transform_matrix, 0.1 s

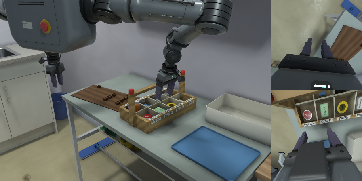R 292 -341 188, 7 19 -98, 95 -33 0, 70. L 234 310 147, -1 0 -100, 100 -2 -1, 34. Base. Camera -674 -751 666, 79 46 -40, 49 -87 -3
right matrix: 0.318 0.946 0.070 0.292 0.926 -0.325 0.191 -0.341 0.204 0.004 -0.979 0.188; gripper: 0.070
left matrix: 0.016 1.000 -0.005 0.234 1.000 -0.016 0.000 0.310 0.000 -0.005 -1.000 0.147; gripper: 0.034
base: 0.000 0.000 0.000

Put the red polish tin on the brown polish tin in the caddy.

done
